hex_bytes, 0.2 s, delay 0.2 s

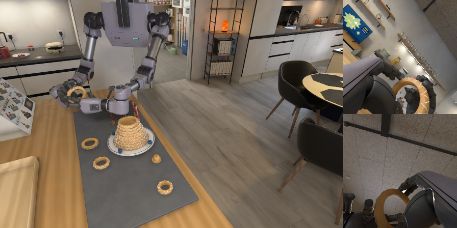R -468 450 904, 73 0 -68, -10 -99 -11, 86, tips 15 -2 124, 25 98 126, 5 98 126, -12 43 56, -28 40 50. L -452 450 885, -78 -1 63, 63 11 77, 96, tips 15 12 123, 26 -103 125, 5 -106 125, -11 -40 66, -27 -38 60. Base. Camera 1583, 0 53 85, 100 -1 0

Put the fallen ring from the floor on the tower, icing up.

80080080080080080044080080080080080080080080080080080080080080080080180880D800800800000800800800800800800800800800800800800800800800800800800
